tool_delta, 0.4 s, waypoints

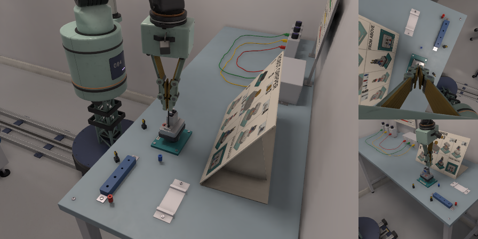R -22 455 670, 0 100 1, -98 0 22, 3. Camera 629, 1 61 79, 100 -2 0

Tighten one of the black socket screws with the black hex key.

R500500501500500561497
